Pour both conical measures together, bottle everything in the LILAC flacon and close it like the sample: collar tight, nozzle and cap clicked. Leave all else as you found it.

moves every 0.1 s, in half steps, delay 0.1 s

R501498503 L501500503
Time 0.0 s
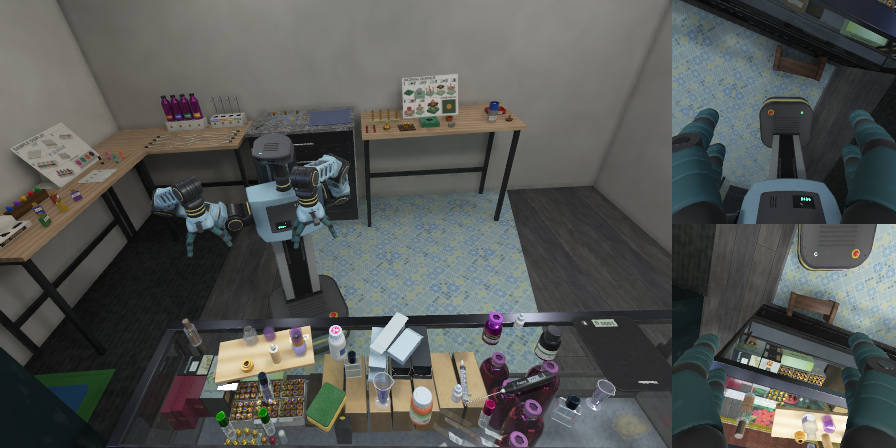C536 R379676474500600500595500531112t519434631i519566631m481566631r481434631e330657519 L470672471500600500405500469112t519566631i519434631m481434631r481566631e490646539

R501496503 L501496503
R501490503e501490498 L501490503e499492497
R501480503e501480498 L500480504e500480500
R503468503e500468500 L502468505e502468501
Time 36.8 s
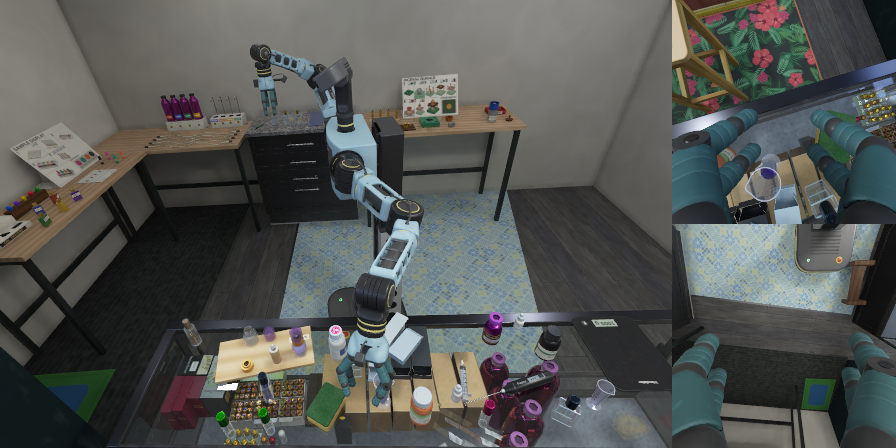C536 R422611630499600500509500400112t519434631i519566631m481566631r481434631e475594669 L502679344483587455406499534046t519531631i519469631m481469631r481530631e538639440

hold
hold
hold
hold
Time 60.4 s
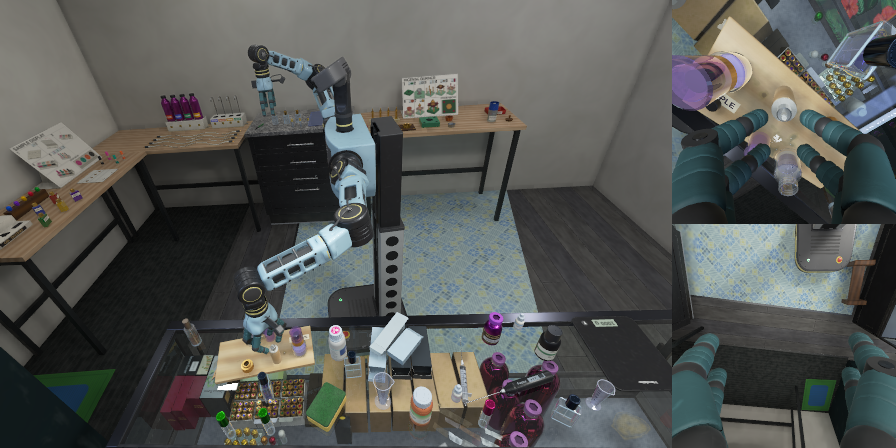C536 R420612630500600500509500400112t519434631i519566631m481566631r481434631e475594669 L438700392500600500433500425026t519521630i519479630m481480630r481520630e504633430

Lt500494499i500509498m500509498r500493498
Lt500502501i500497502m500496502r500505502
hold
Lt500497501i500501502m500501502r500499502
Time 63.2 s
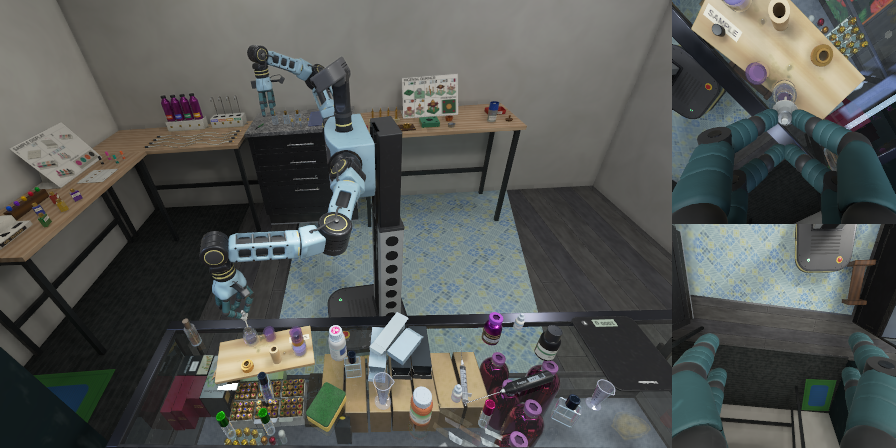C536 R419612630500600500509500400112t519434631i519566631m481566631r481434631e475594669 L417683408501600500433500426008t519513630i519488631m481495630r481506630e489640432

hold
hold
hold
L502508501
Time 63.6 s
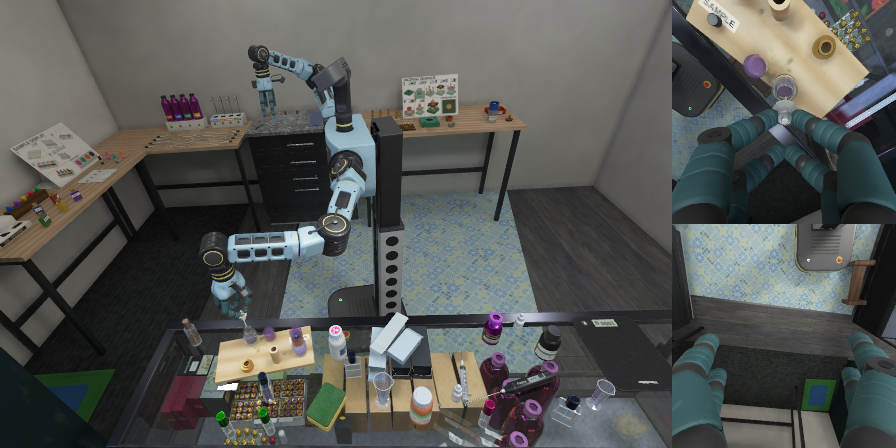C536 R420612630500600500509500400112t519434631i519566631m481566631r481434631e475594669 L416684409500600500433500426008t519513630i519488631m481495630r481506630e489641432

L502520501
L504530501
L504536501500498500500
L502540501
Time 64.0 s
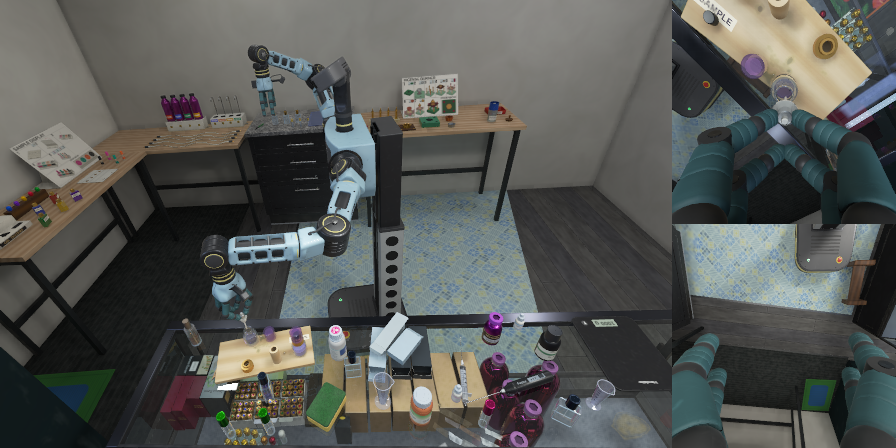C536 R420612630500600500509500400112t519434631i519566631m481566631r481434631e475594669 L416687409500600500433500426008t519513630i519488631m481495630r481506630e489642432

L502542501
L502540501
L502538501
L502532501
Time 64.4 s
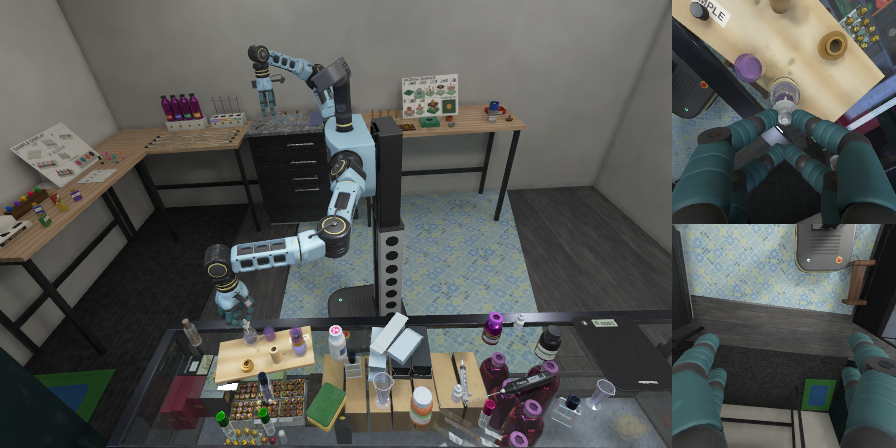C536 R420612630500600500509500400112t519434631i519566631m481566631r481434631e475594669 L416694409500600501434500425008t519513630i519488631m481495630r481506630e489643432

L504526501
L504514501
hold
L501500503
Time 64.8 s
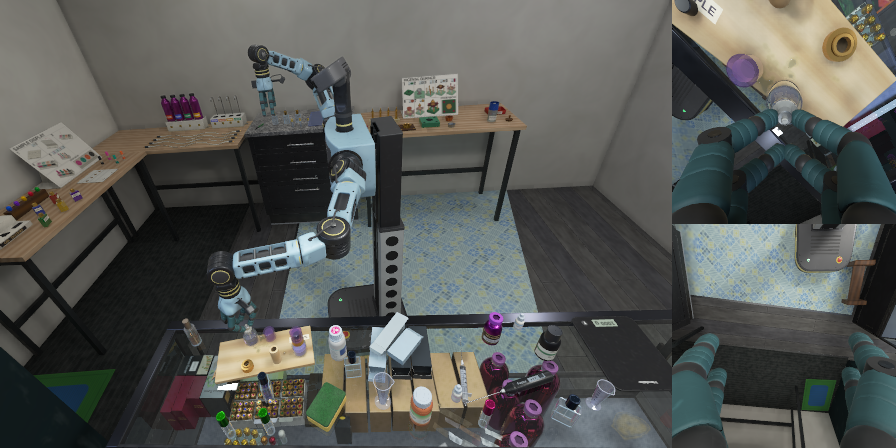C536 R420612630500600500509500400112t519434631i519566631m481566631r481434631e475594669 L416700409500600500434500425008t519513630i519488631m481495630r481506630e490644432

hold
hold
hold
Lt500494498i500510496m500508496r500492496
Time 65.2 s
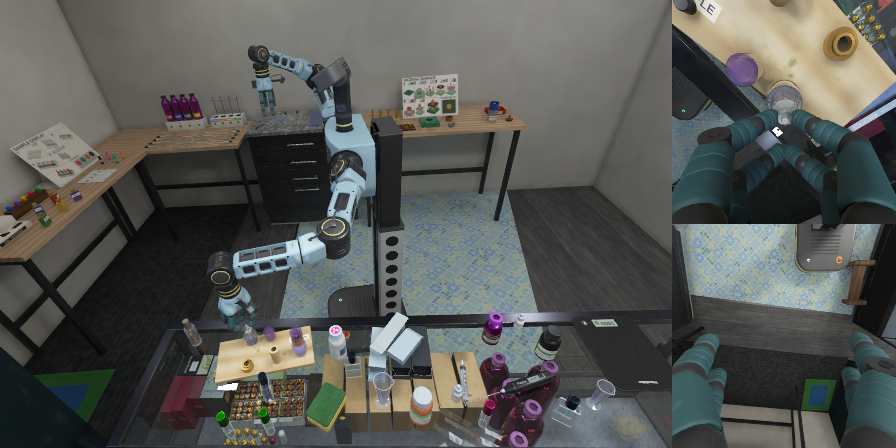C536 R420612630500600500509500400112t519434631i519566631m481566631r481434631e475594669 L416700409500600500434500425008t519513630i519488631m481495630r481506630e490644432

Lt500499500i500501500m500501500r500499500
Lt500502500i500498500m500498500r500502500
Lt500504500i500496500m500496500r500504500
Lt500509500i500491500m500487500r500512500
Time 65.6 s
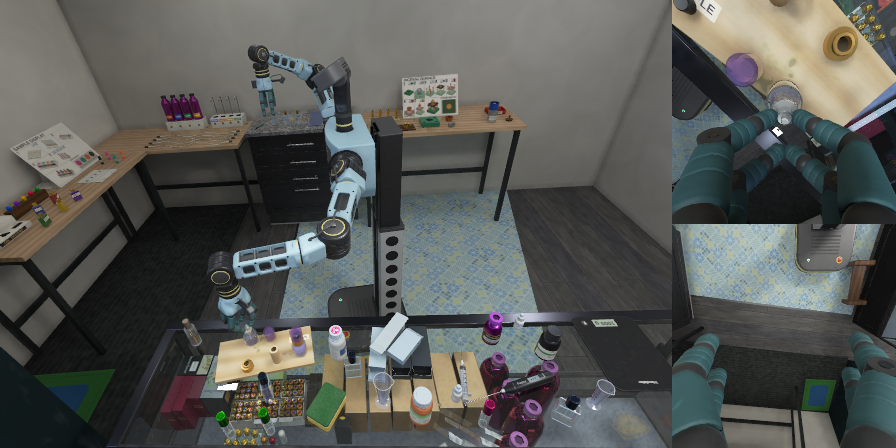C536 R420612630500600500509500400112t519434631i519566631m481566631r481434631e475594669 L416700409500600500434500425011t519514631i519487632m481494631r481508631e490644432

Lt500510500i500491499m500486500r500513500
Lt500504500i500494499m500488500
Li500498500
hold
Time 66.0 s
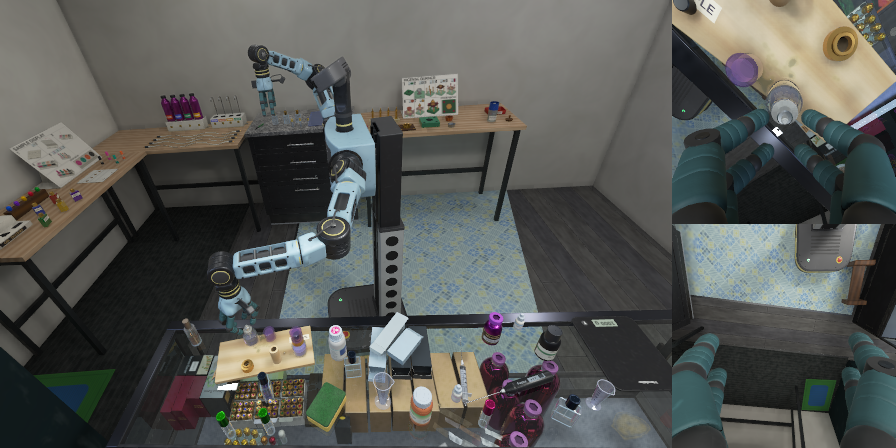C536 R420612630500600500509500400112t519434631i519566631m481566631r481434631e475594669 L416700409500600500434500425029t519523631i519478631m481481631r481519631e490644432

hold
L502478501t500501500i500499500m500498500r500502500
L503460499498496499500
L505450487498478499500
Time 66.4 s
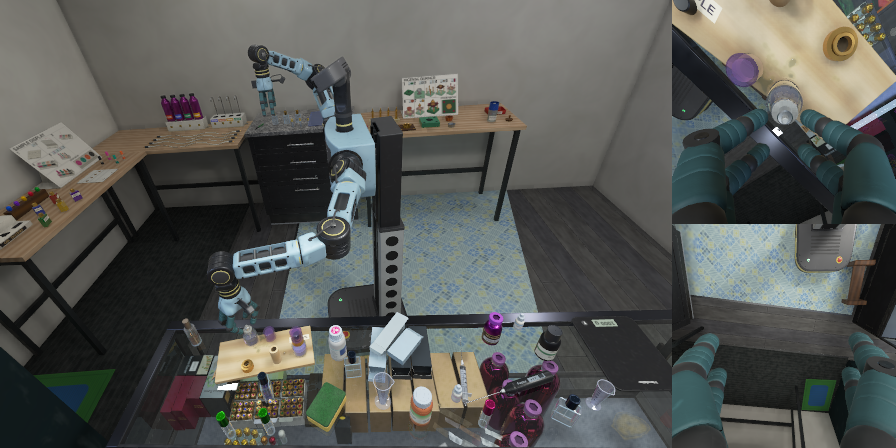C536 R420612630500600500509500400112t519434631i519566631m481566631r481434631e475594669 L416699409500600500434500425028t519522631i519478631m481478631r481522631e490644432

L508454475500456500500
L509466465500430500500
L510480463500414500500
L510490463500404500500
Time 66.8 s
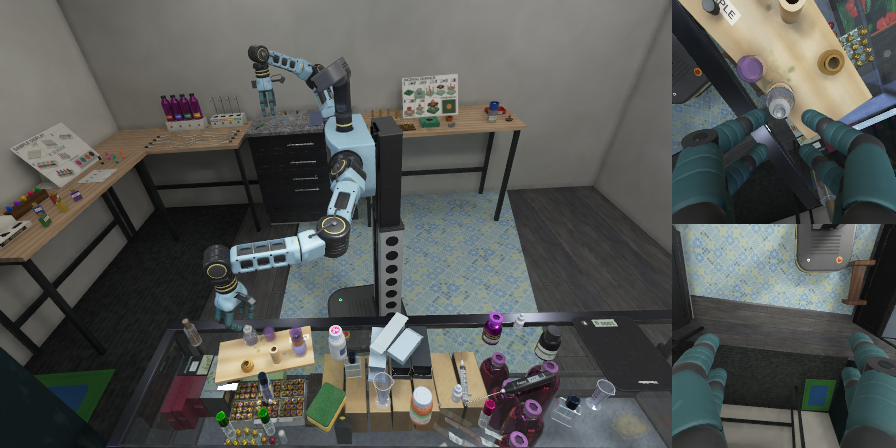C536 R420612630500600500509500400112t519434631i519566631m481566631r481434631e475594669 L417691405500600500452500412030t519523631i519477631m481477631r481523631e489643432

L509496467500400500500
L508498469500398500500
L509498471498398499500
L509500471497398501500
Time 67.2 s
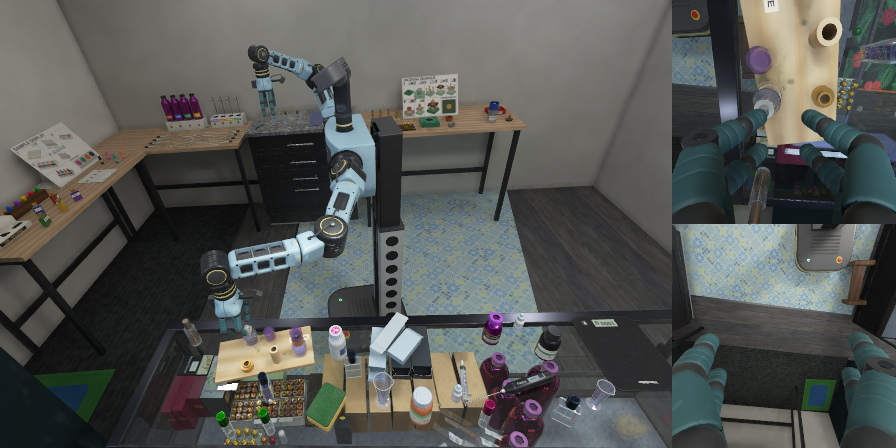C536 R420612630500600500509500400112t519434631i519566631m481566631r481434631e475594669 L418690399500600501511501401030t519523631i519477631m481477631r481523631e487643433

L508502473497398501500
L507504471500398500500
L508504469500398500500
L509508465500398500500
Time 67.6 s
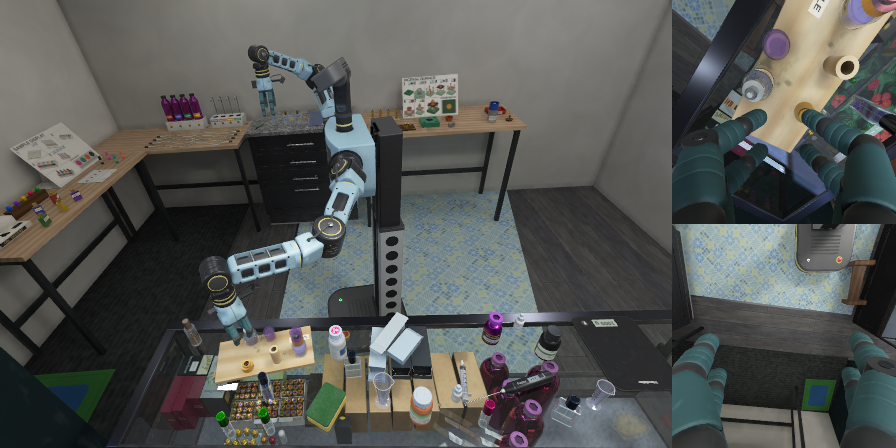C536 R420612630500600500509500400112t519434631i519566631m481566631r481434631e475594669 L420691393500600500568500426030t519523631i519477631m481477631r481523631e485644433

L510514463498404499500
L509532467497422501500
L508550473497444501500
L507556483498468499500
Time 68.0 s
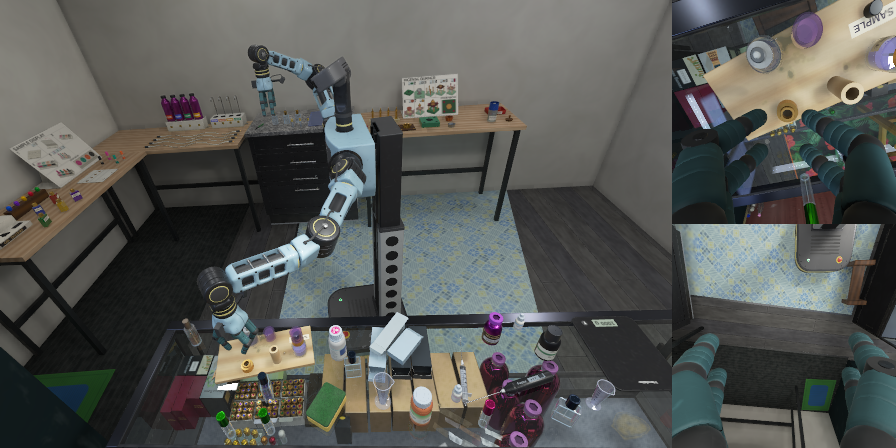C536 R420612630500600500509500400112t519434631i519566631m481566631r481434631e475594669 L421694387500600500597500476030t519523631i519477631m481477631r481523631e480644435

L505550493
L503530499
hold
hold
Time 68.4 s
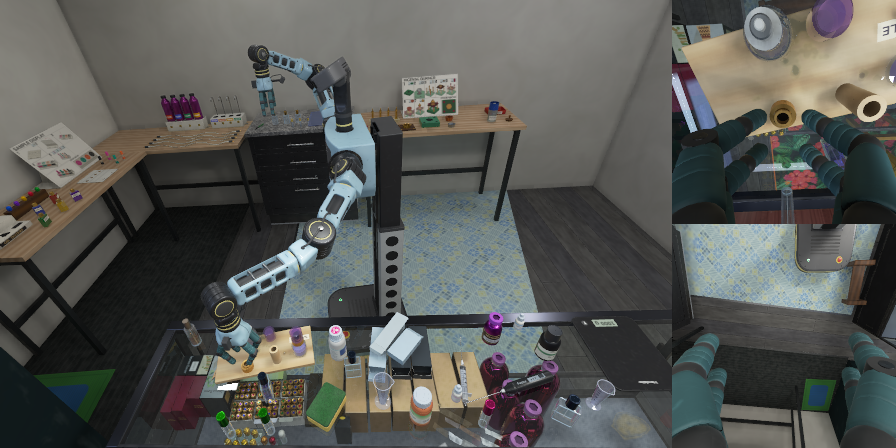C536 R420612630500600500509500400112t519434631i519566631m481566631r481434631e475594669 L421703384501600500599499490030t519523631i519477631m481477631r481523631e478647436

hold
L501510503499500502500
L501526503
L501542503
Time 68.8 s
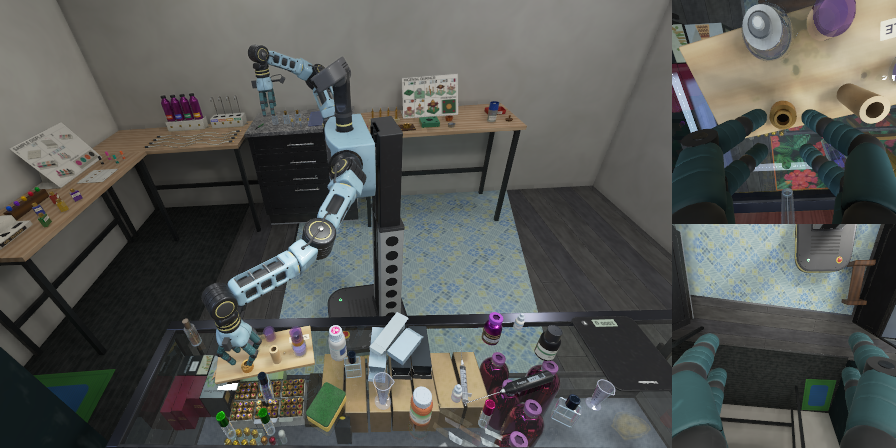C536 R420612630500600500509500400112t519434631i519566631m481566631r481434631e475594669 L421704384500600500599500490030t519523631i519477631m481477631r481523631e478647436

L501548503
L501544503
L501534503
L502518501
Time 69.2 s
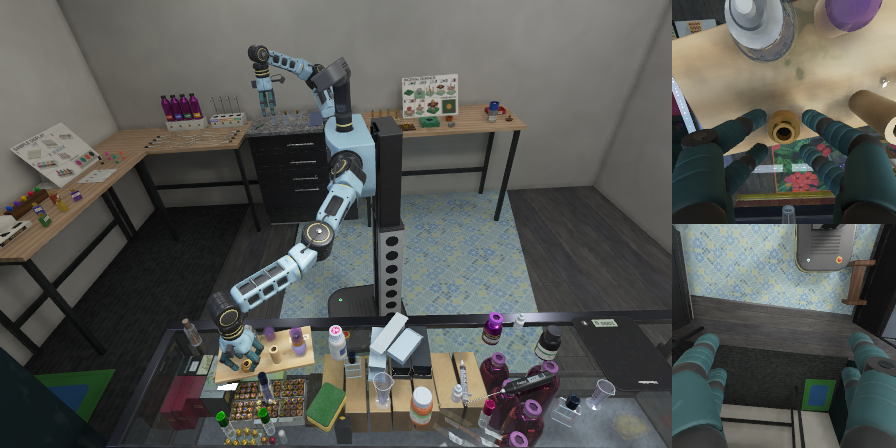C536 R420612630500600500509500400112t519434631i519566631m481566631r481434631e475594669 L421712385500600500599500490030t519523631i519477631m481477631r481523631e477650437

hold
hold
hold
Lt500496500i500505500m500505500r500496500
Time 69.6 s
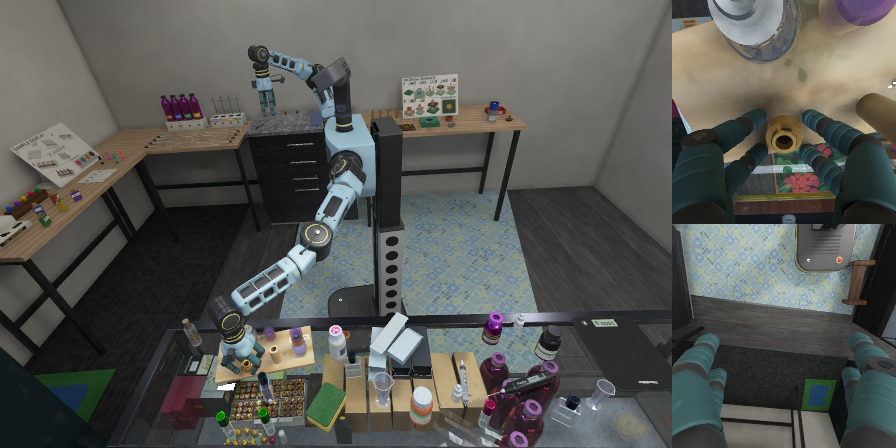C536 R420612630500600500509500400112t519434631i519566631m481566631r481434631e475594669 L421714384500600500599500490030t519523631i519477631m481477631r481523631e476651438

hold
Lt500496500i500505500m500505500r500496500
Lt500496500i500505500m500505500r500496500
Lt500496500i500505500m500505500r500496500
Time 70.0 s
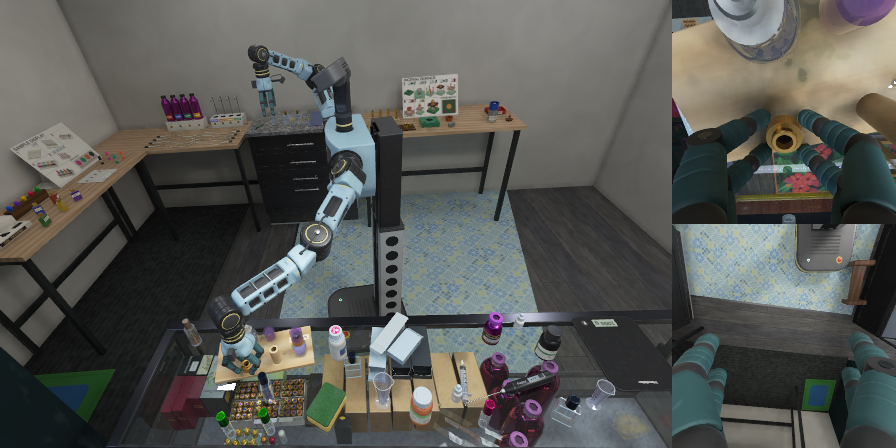C536 R420612630500600500509500400112t519434631i519566631m481566631r481434631e475594669 L421714384500600499599500490022t519519631i519481631m481481631r481520631e476651438

Lt500496500i500505500m500505500r500496500
L503498503502500501500t500496500i500505500m500505500r500496500
Lt500501500i500505500m500499500r500496500
Lt500498499i500504498m500504498r500497499
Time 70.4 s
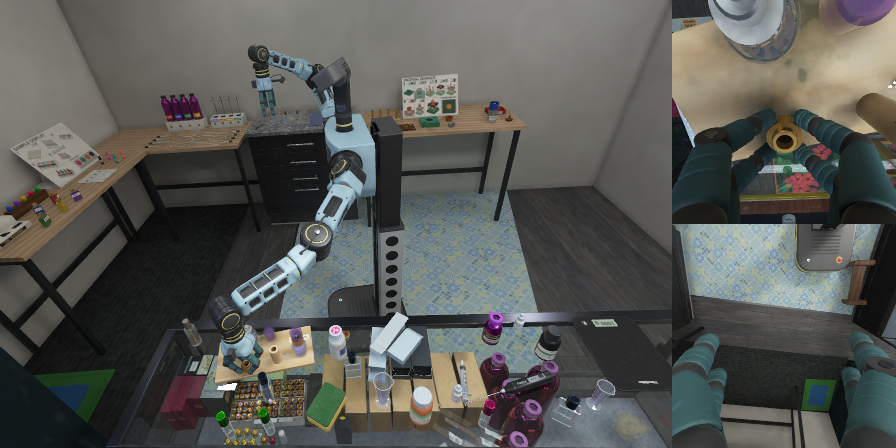C536 R420612630500600500509500400112t519434631i519566631m481566631r481434631e475594669 L421714384500600500599500490014t519516631i519486631m481485631r481516631e476651438

Lt500491496i500513494m500514494r500488495
Lt500485494i500520490m500522490r500480491
Lt500484494i500522489m500523489r500477489
L502494501i500522489
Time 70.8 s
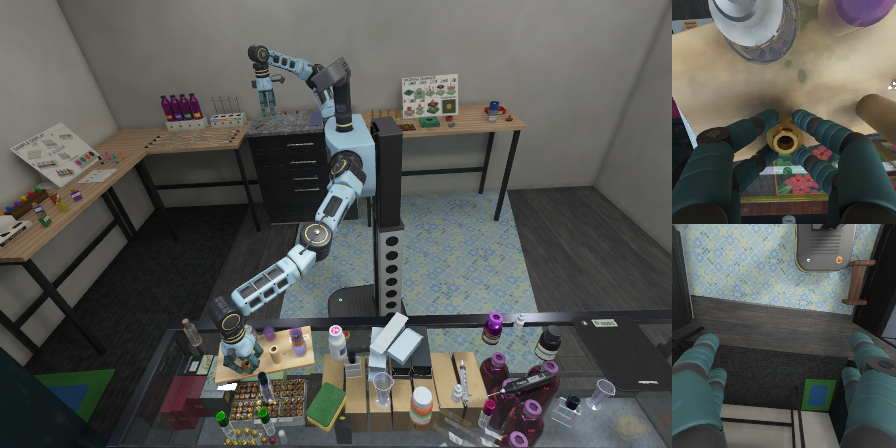C536 R420612630500600500509500400112t519434631i519566631m481566631r481434631e475594669 L421714385500600500599500490008t519513630i519489630m481488630r481514630e476651438

L502478501t499487494
L503458503
L504426512i500521489
L502400522500498500500
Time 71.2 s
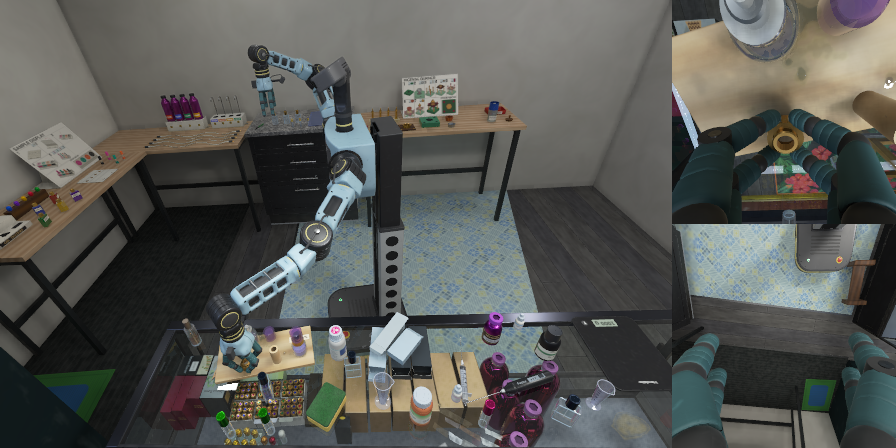C536 R420612630500600500509500400112t519434631i519566631m481566631r481434631e475594669 L421711384500600500599500490006t519511629i519490630m481489630r481513630e477650437

L501388548500496500500
L499394573500494500500
L499430596
L498470603503496499500
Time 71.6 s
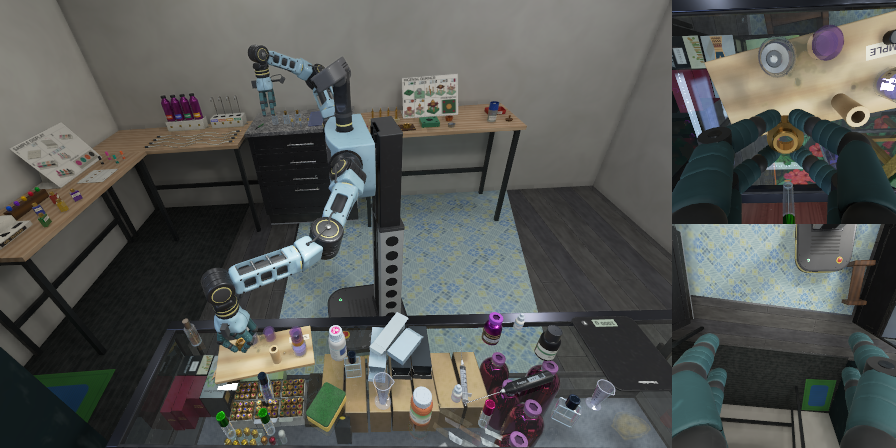C536 R420612630500600500509500400112t519434631i519566631m481566631r481434631e475594669 L420694391499600499600501492006t519511629i519490630m481489630r481513630e485644433

L501508580
L501526548
L500524522
L501514509
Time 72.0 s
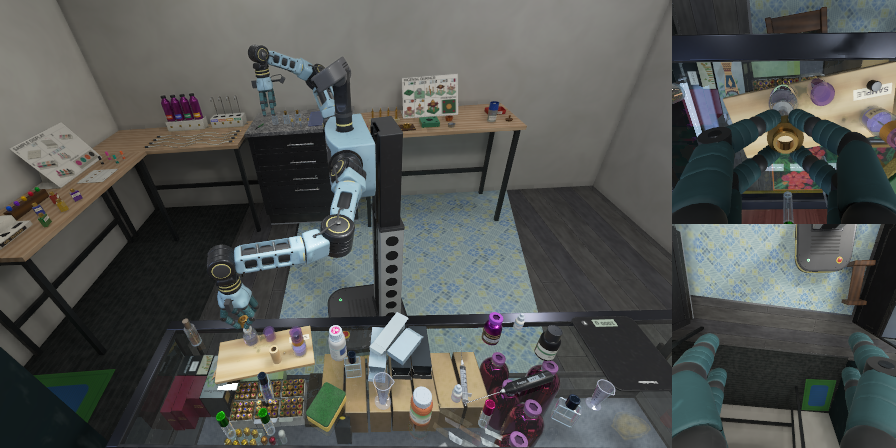C536 R420612630500600500509500400112t519434631i519566631m481566631r481434631e475594669 L420692405500600499600500493006t519511629i519490630m481489630r481513630e492642431

L503504503
hold
hold
hold
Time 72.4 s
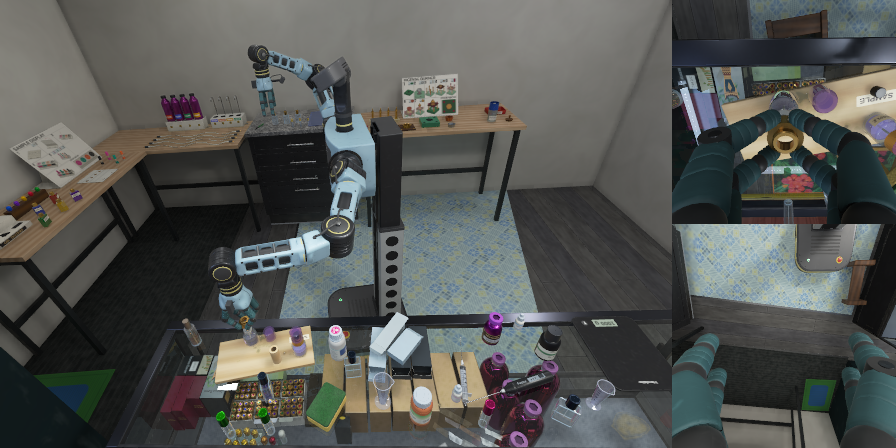C536 R420612630500600500509500400112t519434631i519566631m481566631r481434631e475594669 L420694406500600500600500494006t519511629i519490630m481489630r481513630e492642431

hold
L501500503
L499502502499498502500
L499504502
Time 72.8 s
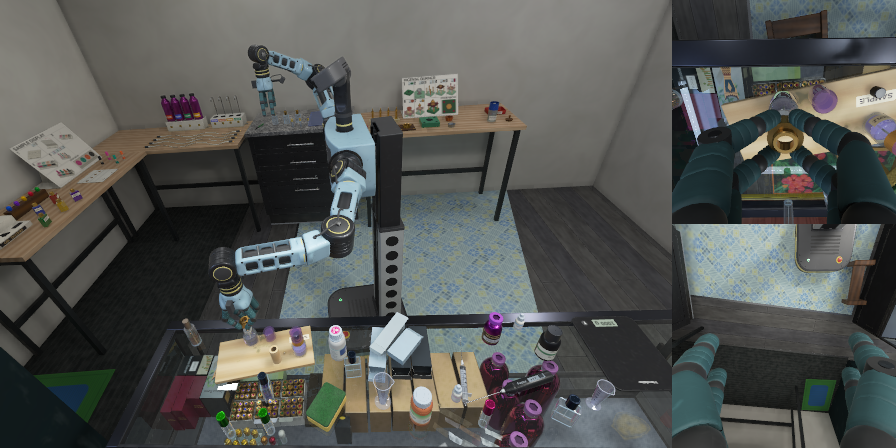C536 R420612630500600500509500400112t519434631i519566631m481566631r481434631e475594669 L420694406500600501600500494006t519511629i519490630m481489630r481513630e492643431

L500504500
L502506501
L502508501
L501510503
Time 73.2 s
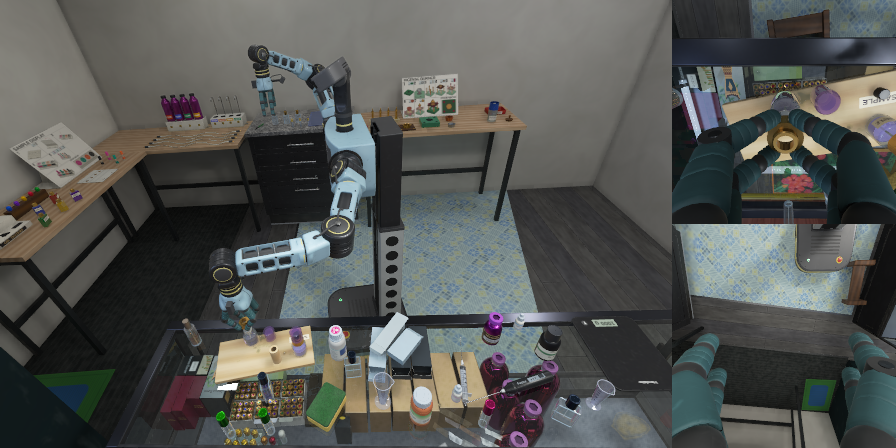C536 R420612630500600500509500400112t519434631i519566631m481566631r481434631e475594669 L420695406499600500600501494006t519511629i519490630m481489630r481513630e492643431

L501510503
L502510501
L502510501
L504512501
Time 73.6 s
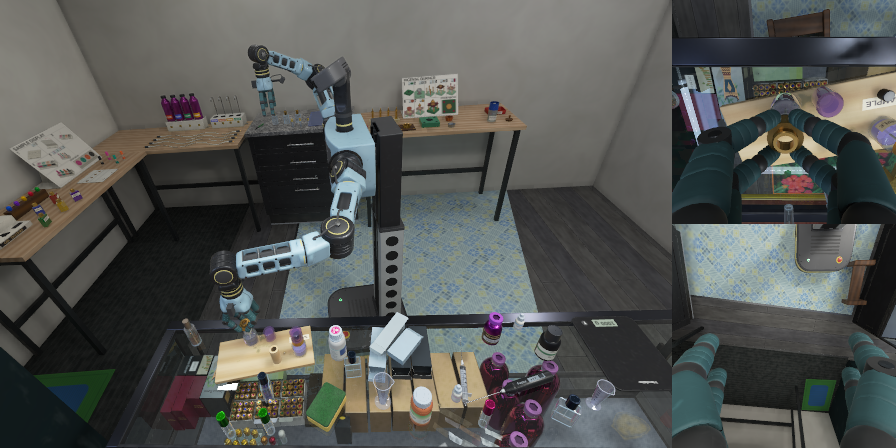C536 R420612630500600500509500400112t519434631i519566631m481566631r481434631e475594669 L419697406499600500600501494006t519511629i519490630m481489630r481513630e492643432

L504512501
L504510501
L501510503
L501510503
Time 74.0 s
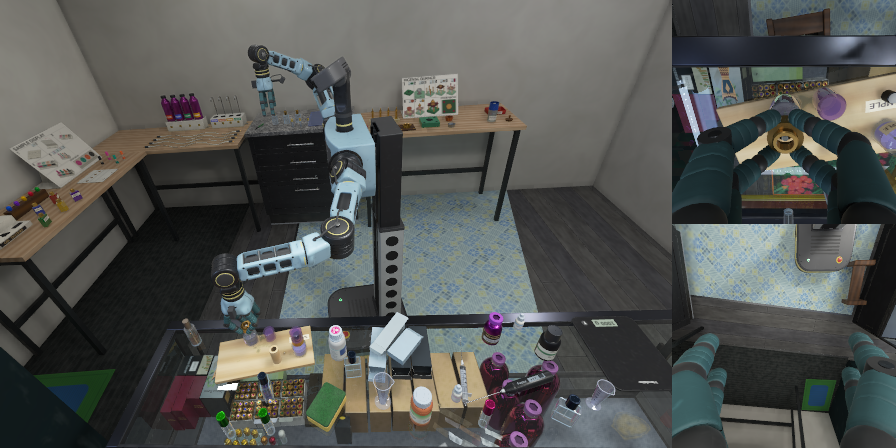C536 R420612630500600500509500400112t519434631i519566631m481566631r481434631e475594669 L420699406499600500600501494006t519511629i519490630m481489630r481513630e492644432

L501510503
L502510501
L502510501
L502510501
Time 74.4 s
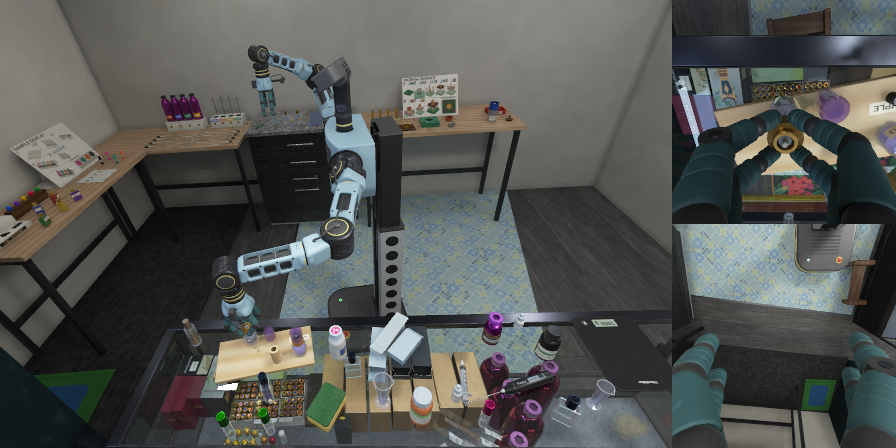C536 R420612630500600500509500400112t519434631i519566631m481566631r481434631e475594669 L419701406499600500600501494005t520511629i519490630m481490630r481513630e492644432

hold
L501500498
hold
hold
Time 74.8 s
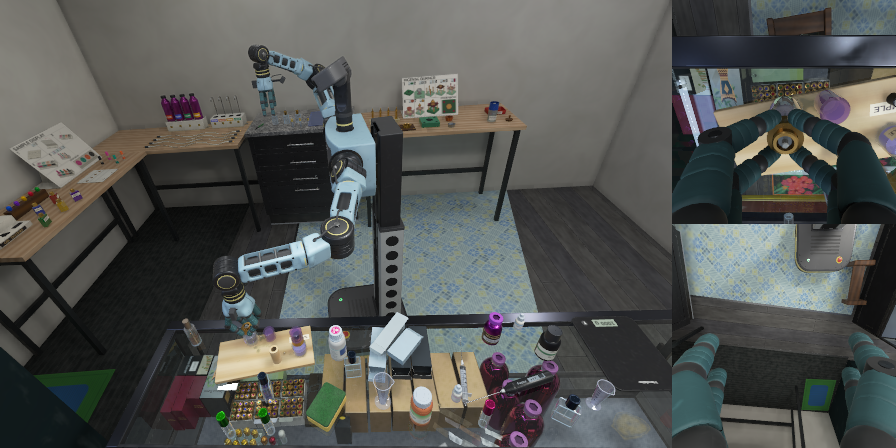C536 R420612631500600500509500400112t519434631i519566631m481566631r481434631e475594669 L420701406499600500600501495005t520511629i519490630m481490630r481513630e492644432

L502502501
hold
hold
hold
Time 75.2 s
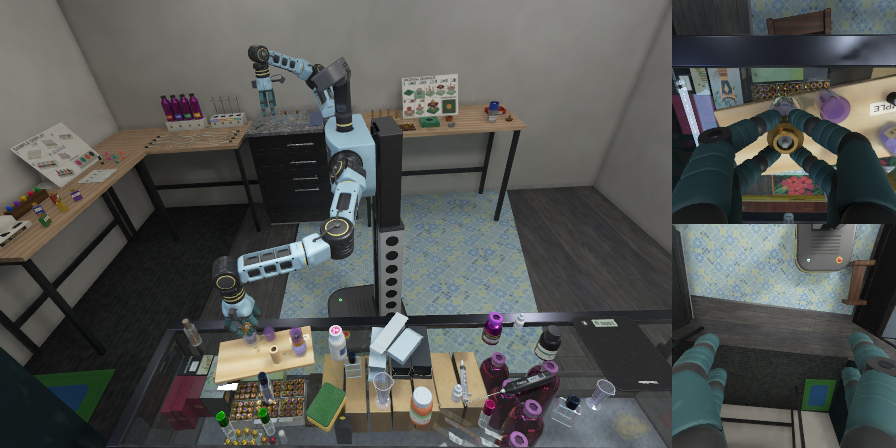C536 R420612630500600500509500400112t519434631i519566631m481566631r481434631e475594669 L419701406499600500600501494005t520511629i519490630m481490630r481513630e492644432

hold
hold
L502504501500522500500
L502508501500548500500
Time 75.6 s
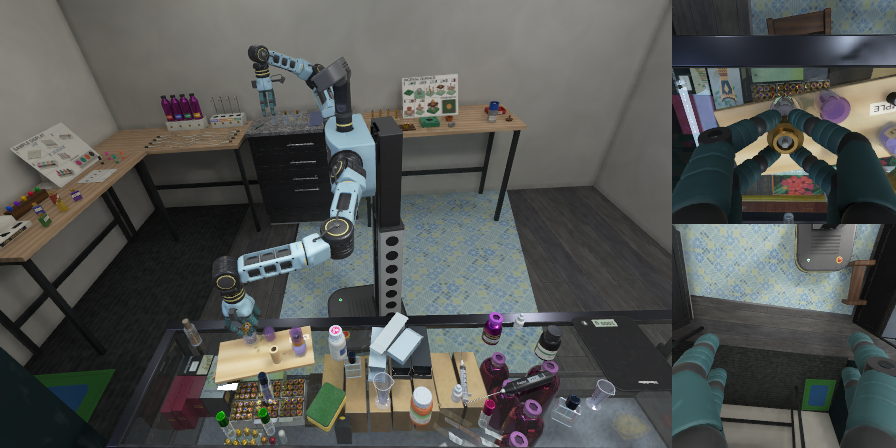C536 R420612630500600500509500400112t519434631i519566631m481566631r481434631e475594669 L419701406499600500600501494005t520511629i519490630m481490630r481513630e492644432

L502510501498584499500
L502512501498610499500
L502512501498628499500
L502512501501634498500
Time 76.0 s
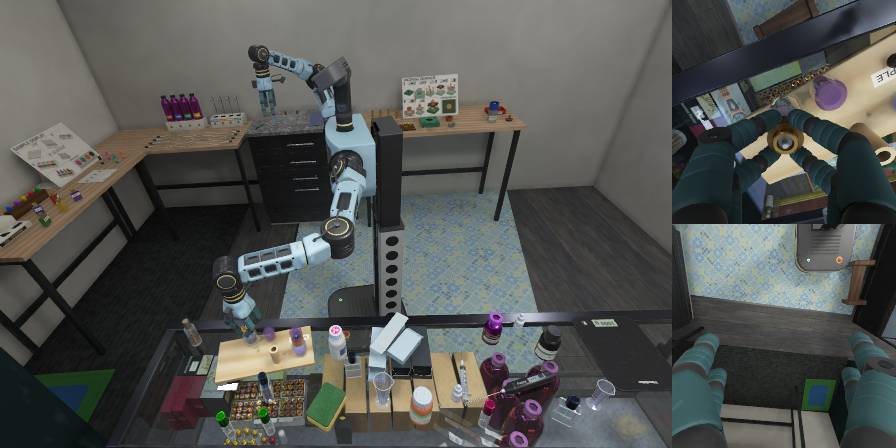C536 R420612631500600500509500400112t519434631i519566631m481566631r481434631e475594669 L420701406499600499589501454005t520511629i519490630m481490630r481513630e492644432

L503512499501634498500
L501512498501634498500
L501512498498634499500
L501512498498634499500
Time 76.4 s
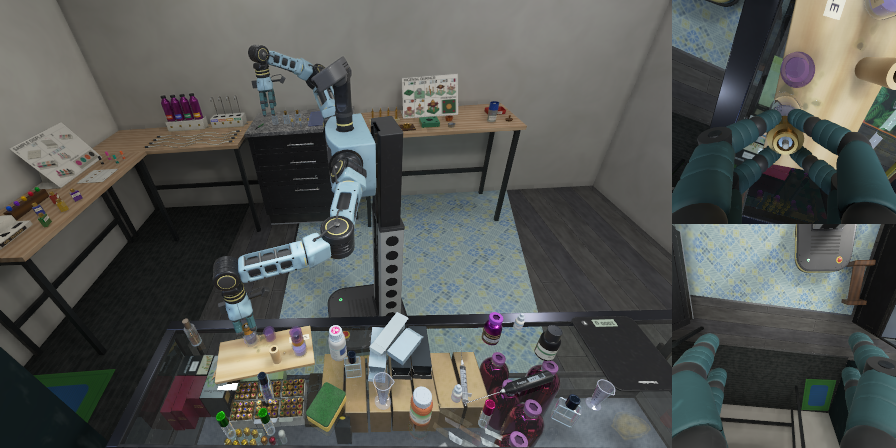C536 R420612631500600500509500400112t519434631i519566631m481566631r481434631e475594669 L420702406499600500528500404005t520511629i519490630m481490630r481513630e492644432

L501512498500634500500
L501512498501636498500
L500512500500636500500
L500512500498636499500
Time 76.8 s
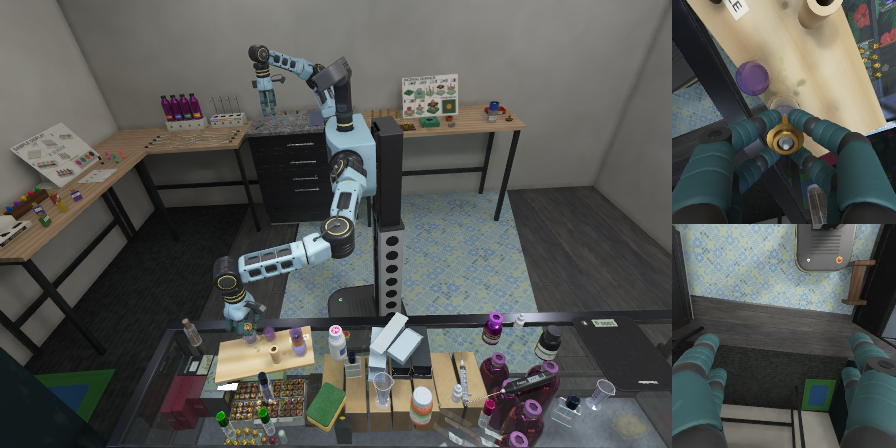C536 R420612631500600500509500400112t519434631i519566631m481566631r481434631e475594669 L420702406499600500449500414005t520511629i519490630m481490630r481513630e492644432

L500512500498634499500
L500512500498634499500
L500512500501634498500
L500512500501634498500
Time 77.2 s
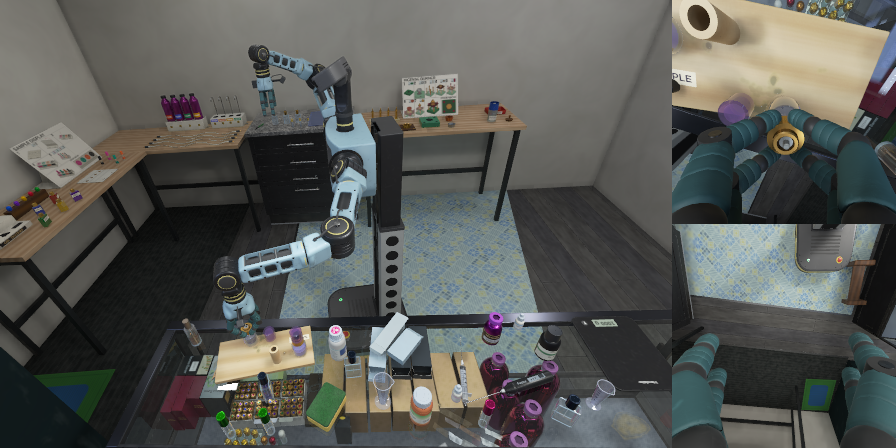C536 R420612631500600500509500400112t519434631i519566631m481566631r481434631e475594669 L420702406499600499402499478005t520511629i519490630m481490630r481513630e492644432

L500512500500636500500
L499512502500636500500
L501512503500636500500
L501512503500634500500
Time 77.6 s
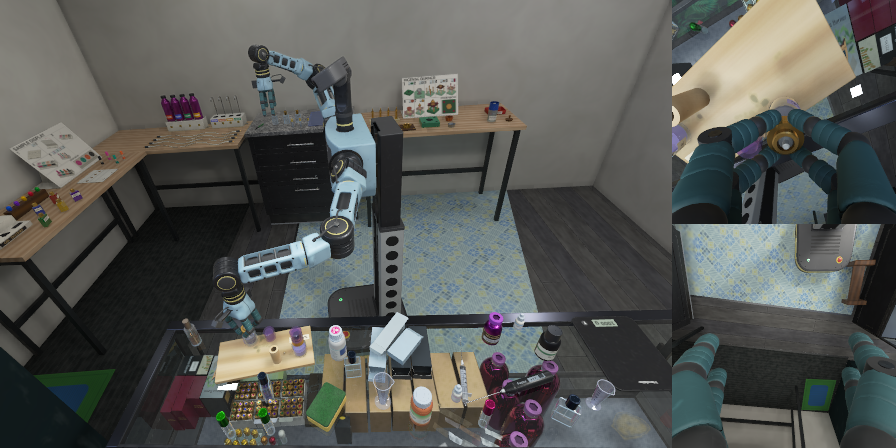C536 R420612631500600500509500400112t519434631i519566631m481566631r481434631e475594669 L420702406499600500417500556005t520511629i519490630m481490630r481513630e492644432

L502512501500634500500
L502512501498634499500
L502512501498634499500
L502512501500634500500
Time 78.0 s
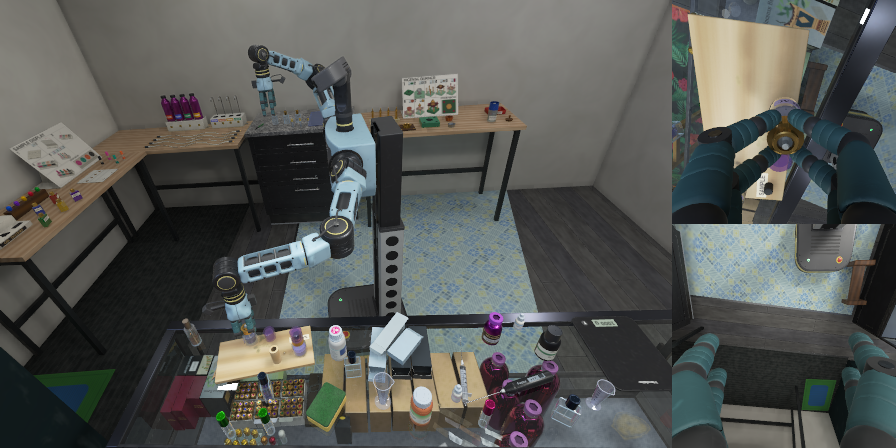C536 R420612631500600500509500400112t519434631i519566631m481566631r481434631e475594669 L419702406499600500484500599005t520511629i519490630m481490630r481513630e492644432

L502510501501636498500
L504508501501632498500
L504504500501612498500
L504500500500586500500
